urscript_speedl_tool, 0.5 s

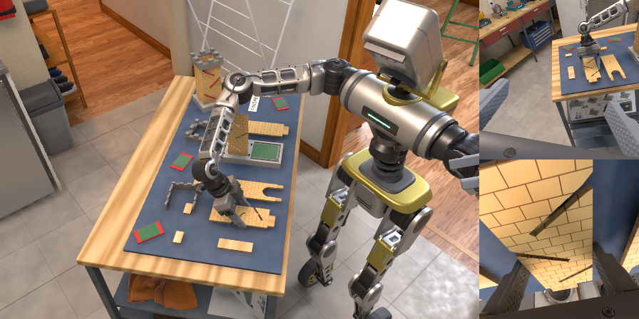R 9 975 774, 52 85 -9, 17 0 99, 69. L 456 597 582, -92 38 11, 28 40 87, 110. Base. Camera 1001, 0 69 72, 100 0 0

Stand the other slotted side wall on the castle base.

speedl(in_tool([0.004, 0.037, -0.089, 0.12, 0.10, -0.36]), a=5) # right
rq_move(118) # right
speedl(in_tool([0.000, 0.000, 0.000, 0.00, 0.00, 0.00]), a=5) # left
rq_move(0) # left
set_base([0.000, 0.000, 0.000])
